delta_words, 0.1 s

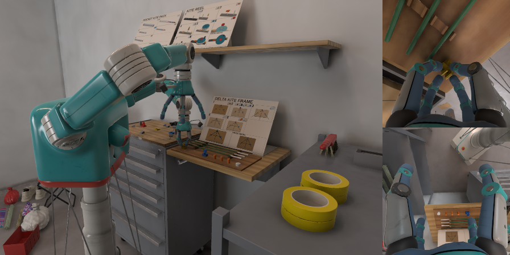R -29 162 837, 0 100 0, -2 0 100, 126, tips 0 -73 123, 72 0 123, 0 72 123, -72 0 123. L -39 391 1252, 0 100 0, 67 0 -74, 21, tips 0 17 123, 17 0 124, 0 -17 123, -18 0 124. Base. Camera 431, 0 24 97, 100 0 0

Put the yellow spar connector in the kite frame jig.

R right 0 L right 0 close 9t500496501i499500500m500506500r501500500
